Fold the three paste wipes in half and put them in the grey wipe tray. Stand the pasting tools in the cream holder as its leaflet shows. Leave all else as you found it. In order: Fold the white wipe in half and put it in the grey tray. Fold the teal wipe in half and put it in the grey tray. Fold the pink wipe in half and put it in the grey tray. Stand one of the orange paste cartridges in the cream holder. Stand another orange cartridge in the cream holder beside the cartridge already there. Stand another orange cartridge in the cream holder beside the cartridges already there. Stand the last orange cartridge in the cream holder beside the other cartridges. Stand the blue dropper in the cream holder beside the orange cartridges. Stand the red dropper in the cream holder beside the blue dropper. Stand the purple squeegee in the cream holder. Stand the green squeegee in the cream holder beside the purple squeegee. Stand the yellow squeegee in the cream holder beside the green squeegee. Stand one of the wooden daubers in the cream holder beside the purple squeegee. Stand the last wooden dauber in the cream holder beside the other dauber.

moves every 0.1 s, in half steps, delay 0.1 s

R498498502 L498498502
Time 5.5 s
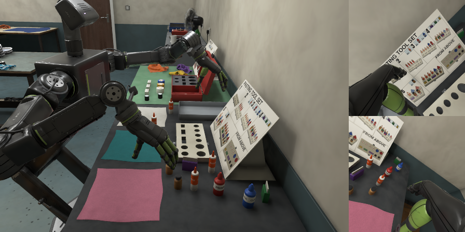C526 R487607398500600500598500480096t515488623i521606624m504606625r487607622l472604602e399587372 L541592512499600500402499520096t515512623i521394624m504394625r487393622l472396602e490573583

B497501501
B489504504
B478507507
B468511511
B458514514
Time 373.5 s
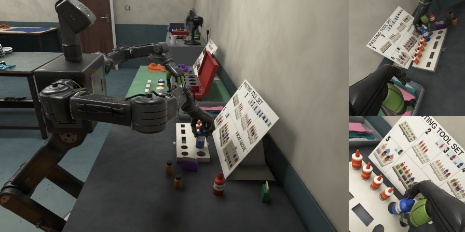C526 R531631477500600500597500525029t515526624i524570625m507570625r490543556l478542551e484570396 L502612562500600500421500562044t515483624i523424626m507424626r490460566l479461560e421580616

hold
R498498498
Rt502516496i498492499
hold
hold
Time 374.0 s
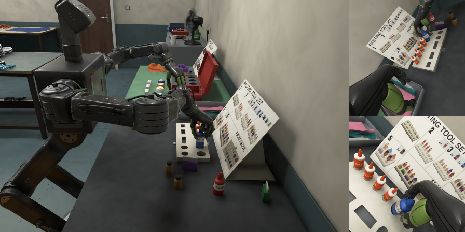C526 R531633479500600500597500525029t515526624i524570625m507570625r490543556l478542551e485572398 L502612562500600500421500562044t515483624i523424626m507424626r490460566l479461560e421580616

R498496498502500498500
R498496498502500494500
R498498498502500494500
hold
R498500498500500498500
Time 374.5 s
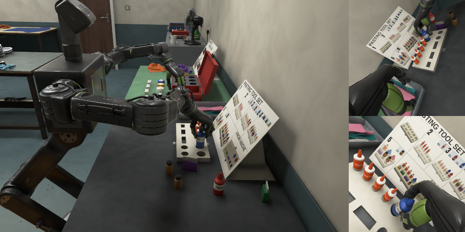C526 R531633479503600501597497525029t515526624i523570625m507569625r490543556l478542551e484572397 L502612562500600500421500562044t515483624i523424626m507424626r490460566l479461560e421580616

R498504498
R498506498
R498504498
R498502498
R498502498
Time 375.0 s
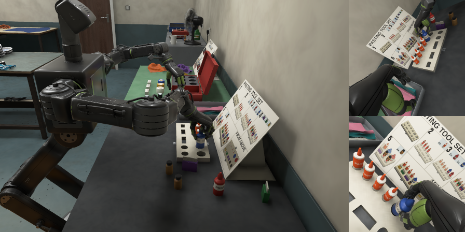C526 R531634479503600501597496525029t515526624i523570625m507569625r490543556l478542551e484573397 L502612562500600500421500562044t515483624i523424626m507424626r490460566l479461560e421580616

R498504498
R498506498
R498506498
R498506498
R498506498
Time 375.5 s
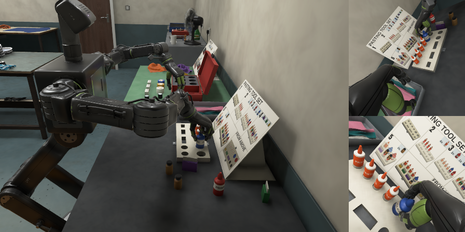C526 R531636479503600501597496525029t515526624i523570625m507569625r490543556l478542551e484574397 L502612562500600500421500562044t515483624i523424626m507424626r490460566l479461560e421580616

R498506498
R498508498
R498508498
R500506498
R500502498
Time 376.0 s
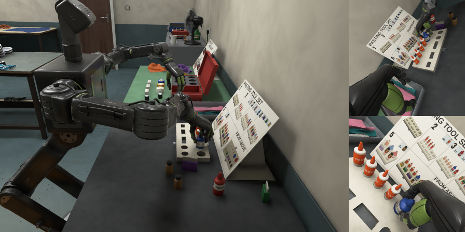C526 R531639479503600501597496525029t515526624i524570625m507569625r490543556l478542551e485576397 L502612562500600500421500562044t515483624i523424626m507424626r490460566l479461560e421580616

R498500498
hold
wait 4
R498500498
hold
hold
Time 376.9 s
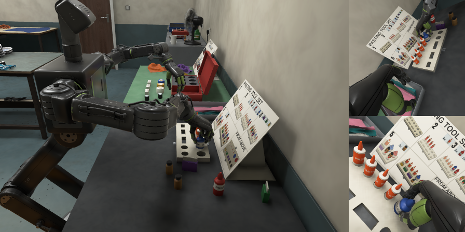C526 R531639478504600501597496525029t515526624i523570625m507569625r490543556l478542551e485576397 L502612562500600500421500562044t515483624i523424626m507424626r490460566l479461560e421580616

R498500498t500508498i500496499m500496499
Rt499500500i500499500m500499500
Rt500498500i500502500m500502500
Rt500496500i499504500m500504500
Rt500496500i500505500m500505500
Ri500503500m500503500
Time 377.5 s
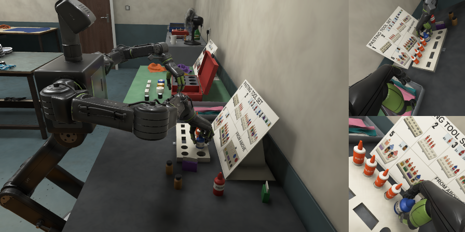C526 R531640478503600501597496525036t515523624i523574625m507573625r490543556l478542551e485576397 L502612562500600500421500562044t515483624i523424626m507424626r490460566l479461560e421580616

Rt500497500i500501500m500501500r500498503l500498504
Ri500499500r500499503l500499503
Rt500494500i500503500m500504500r500498507l501498506
Rr500500504l501500503
Rr500500504l500500503
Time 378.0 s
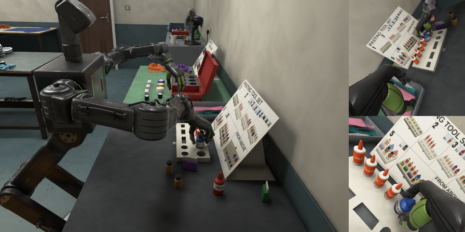C526 R531639478503600501597496525045t515517624i524577626m507577625r490541561l478540556e485576397 L502612562500600500421500562044t515483624i523424626m507424626r490460566l479461560e421580616

Rr500500502l500500502
R498498498r500500502
hold
Rr500499501l501500501
Rr500499501
hold
R498488498t500499500i500501500m500501500r500500501l500500501
R498468498
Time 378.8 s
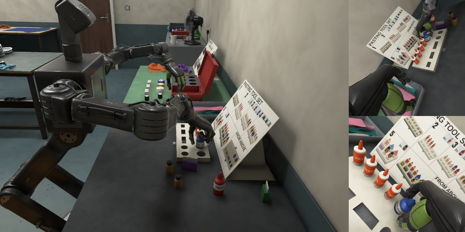C526 R531639478503600501597496525050t515515624i524579625m507579625r490540566l479539559e485576397 L502612562500600500421500562044t515483624i523424626m507424626r490460566l479461560e421580616

R498446496t500498500i500502500m500502500e498464500
R500430494500500502500i500502500
R502428482500502502500i500502500
R504440466500504502500
R505460450500504504500
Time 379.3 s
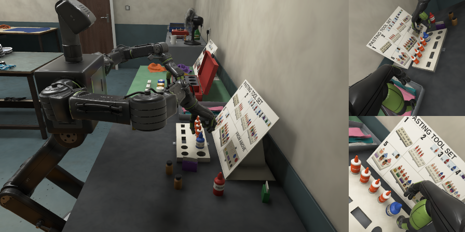C526 R532624476503600501597497524053t515513624i524581625m507581625r490541566l479539560e483568396 L502612562500600500421500562044t515483624i523424626m507424626r490460566l479461560e421581616

R509478438
R511488428500502502500e472494452
R513492420e465496446
R513492412500504500500e461502444
R513496406e457506444
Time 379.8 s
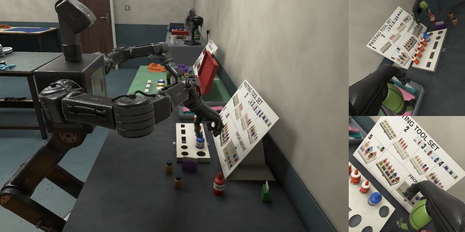C526 R535620458501600501598499522054t515513624i524581625m507581625r490541566l479539560e476565383 L502612562500600500421500562044t515483624i523424626m507424626r490460566l479461560e421580616

R515496404502502500500e453506444
R515496404502502502500
R513498408500504500500
R511502414500504500500
R509508422500504500500
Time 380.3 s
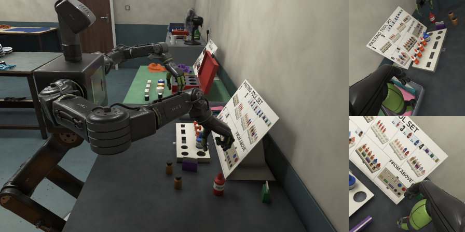C526 R539620432500600501598500519054t515513624i524581625m507581625r490541566l479539560e464568370 L502612561500600500421500562044t515483624i523424626m507424626r490460566l479461560e421580616

R507512428500504500500
R505514440500504500500
R504512452500504500500
R502508470
R500502486
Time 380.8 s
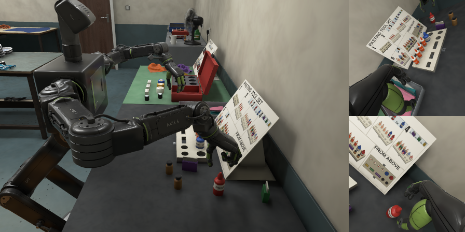C526 R541623415500600501599500515054t515513624i524581625m507581625r490541566l478539560e456571363 L502612561500600500421500562044t515483624i523424626m507424626r490460566l479461560e421580616

hold
hold
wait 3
R498496502
hold
hold
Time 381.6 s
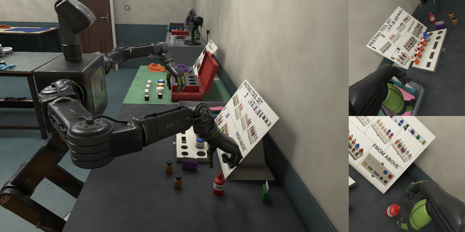C526 R541623415500600501599500515054t515513624i524581625m507581625r490541566l479539560e456571363 L502612561500600500421500562044t515483624i523424626m507424626r490460566l479461560e421580616

hold
R498508500e502496502
R498520498498500498500i500499500
R500532498
R498540498
R498544500500502500500t500501500
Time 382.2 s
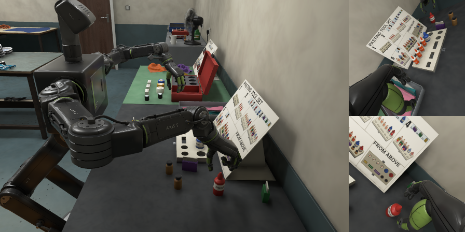C526 R542627415500600500599500516053t515513624i524581625m507581625r490541566l479539560e457572363 L502612562500600500421500562044t515483624i523424626m507424626r490460566l479461560e421580616

R498544500
R498542500
R498540498
R498532498
R498522498
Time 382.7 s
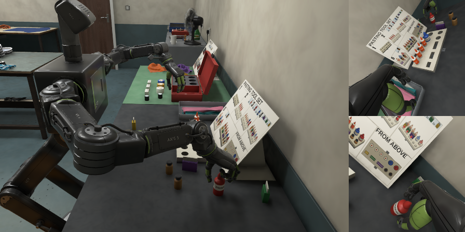C526 R542639415500600500599500515053t515513624i524580625m507581625r490541566l479539560e458576364 L502612561500600500421500562044t515483624i523424626m507424626r490460566l479461560e421580616

R500510500
hold
hold
hold
R496498500t500503500i500499500m499499500
R494498500t501508500i500496500m499496500r500500498l500500498
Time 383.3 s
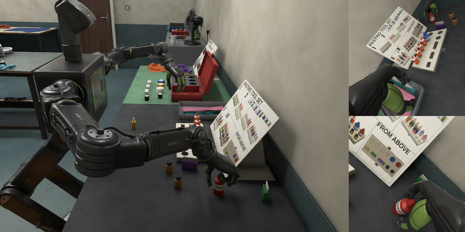C526 R542643416500600500599500515052t515514624i524580625m507581625r490541566l479539560e458578364 L502612561500600500421500562044t515483624i523424626m507424626r490460566l479461560e421580616

Rt500504500i500495500m500495500r500499500l501500500
Rt500504500i500497500m500498500
Rt500509498i500494499m500495499r500500498l500500499
Rt500502500i500498500m500499500r500501500l500499500
Rt500506499i500496499m500496499r500501499l500500499
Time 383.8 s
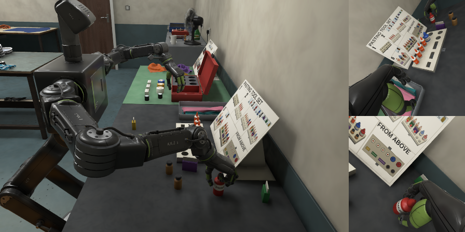C526 R541643416500600500599500515036t515523624i524574625m506575625r490540565l479539559e458578364 L502612561500600500421500562044t515483624i523424626m507424626r490460566l479461560e421580616

Rt500498500i500499500m500500501r500500501l500500501
Rt500505500i500497500m500497500r500500499l500500499
Rt501510498i499494499m500495499r500500497l500500497
Rt500507499i500496500m500496499l501501497
Rt500504499m500498499r500500497
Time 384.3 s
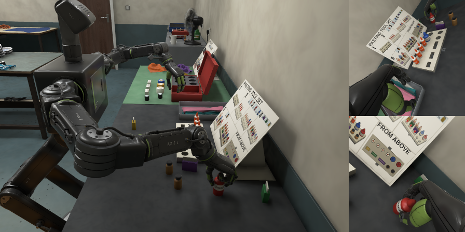C526 R541643416500600500599500515031t516526624i524572625m506572625r490541562l479539556e458578364 L502612561500600500421500562044t515483624i523424626m507424626r490460566l479461560e421580616

Rt500505499i500496499m500498499r500500497l501501498
Rt500507499i499495499m500497499l500500498
Rr500500497l500500498
Rt501510498i499494499m500495499r500501497l500500498
Rt501511498i499493499m500494499l500501498
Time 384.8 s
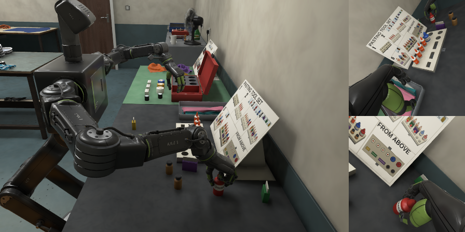C526 R541643416500600500599500515031t515526624i524571625m506572625r490540559l479540554e458578364 L502612561500600500421500562044t515483624i523424626m507424626r490460566l479461560e421580616

Rr500501498l500501498
Rt501512497i499492499
Rr499501499l500501499
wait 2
R498478500t501512497m500494498r500501499
R498458500t501513497i499492498e498480500
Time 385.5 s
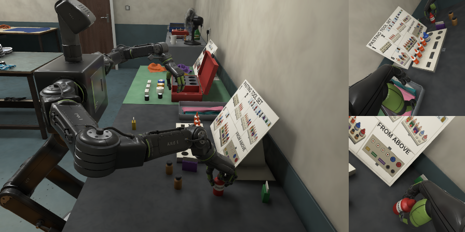C526 R541641416500600500599500515030t515527624i524571626m506571625r490542556l478542551e458577364 L502612561500600500421500562044t515483624i523424626m507424626r490460566l479461560e421580616

R498444502t501514496i499491498m500493498e496472498
R496442510t501515496
R492446532
R491450558
R487470570498498500500
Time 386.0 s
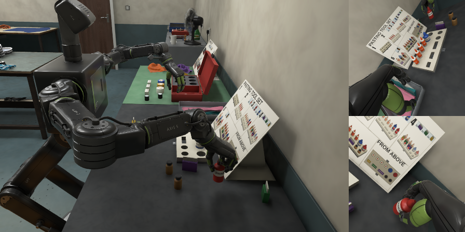C526 R540629420500600500599500515029t515527624i524570626m506571625r490543556l478542551e458572364 L502612561500600500421500562044t515483624i523424626m507424626r490460566l479461560e421580616

R487488572498496500500
R485498572500494500500
R483498574500494500500e532492530
R481498574500494500500e536490538
R483498576500494500500
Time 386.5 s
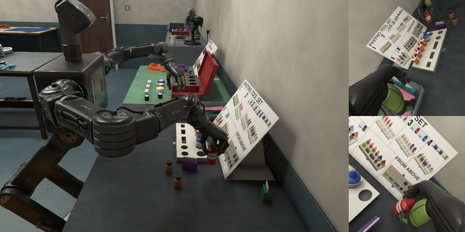C526 R537626440501600500598500519029t515527624i524570626m506571625r490543556l478542551e466570371 L502612561500600500421500562044t515483624i523424626m507424626r490460566l479461560e421580616

R483502572500494500500
R483504568
R485514560
R485522554
R488524540
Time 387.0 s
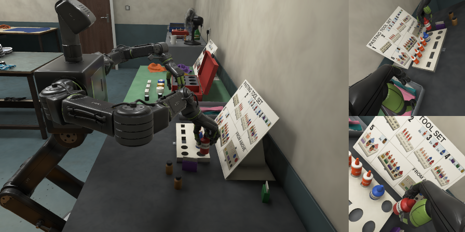C526 R532629461501600500598500522029t515527624i524570626m506571625r490543556l478542551e477571384 L502612562500600500421500562044t515483624i523424626m507424626r490460566l479461560e421580616

R490520528e516502526
R494510514e508502512
Re504498508
R498498498
hold
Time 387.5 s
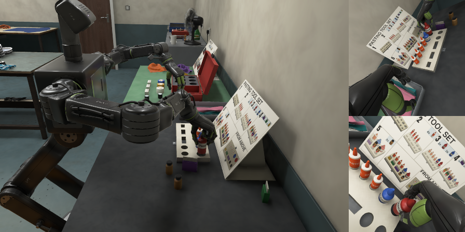C526 R531633465501600500598499522029t515527624i524570626m506571625r490543556l478542551e479572387 L502612562500600500421500562044t515483624i523424626m507424626r490460566l479461560e421580616

hold
hold
hold
R498498496
hold
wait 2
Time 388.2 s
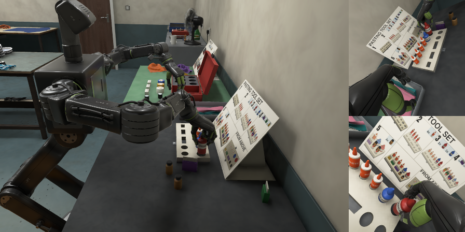C526 R531633465501600500598499522029t515527624i524570626m506571625r490543556l478542551e479571387 L502612562500600500421500562044t515483624i523424626m507424626r490460566l479461560e421581616

R498500498502500502500
R498500496504500502500
R500500496504500502500
R498500498
R498502498t502515496
R498506498
